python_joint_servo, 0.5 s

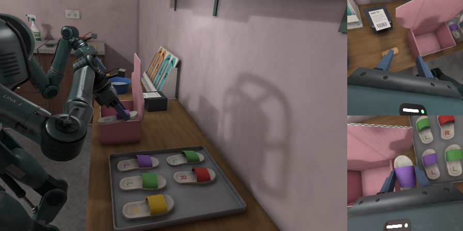R joints 63 27 -69 121 -143 102 74, 461 -64 156, 57 3 -82, 5 -100 0, 50. L joints 12 29 30 139 64 -116 173, 373 311 219, 59 -32 -74, -47 -88 1, 60. Torso joints 386. Base. Camera 400 -855 517, 27 87 -41, 96 -26 8
right.servo_j([1.092, 0.474, -1.200, 2.115, -2.496, 1.776, 1.288])
right.gripper.move(0.050)
left.servo_j([0.205, 0.500, 0.532, 2.429, 1.113, -2.023, 3.018])
left.gripper.move(0.060)
torso.move(0.386)
base.move(0.000, 0.000, 0.000)

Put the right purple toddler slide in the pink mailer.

right.servo_j([1.325, 0.119, -1.424, 1.791, -2.357, 1.710, 1.480])
right.gripper.move(0.047)
left.servo_j([0.207, 0.501, 0.529, 2.430, 1.112, -2.024, 3.020])
